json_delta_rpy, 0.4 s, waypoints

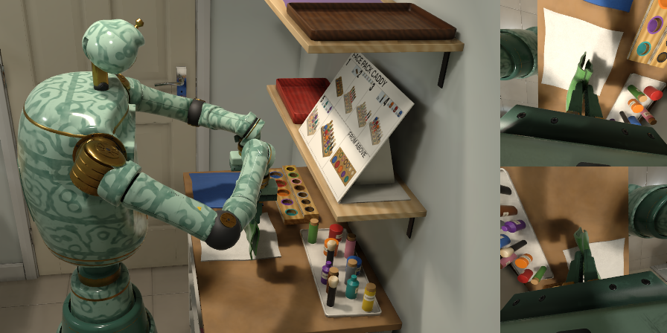R 455 -69 973, 0 1 -100, -100 0 0, 4. L 459 102 975, 0 2 -100, 100 -1 0, 7. Base. Camera 186 -1417 1896, 16 86 -48, 99 -16 4

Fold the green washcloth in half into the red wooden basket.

{"right": {"position": {"x": 0.5, "y": 0.2, "z": -0.2}, "rotation": {"roll": -0.1, "pitch": 0.0, "yaw": 0.0}, "grip": 0.02}, "left": {"position": {"x": 0.5, "y": 0.8, "z": -0.3}, "grip": 0.07}, "base": {"forward": 10.0, "left": 112.9, "turn_left": 0.0}}
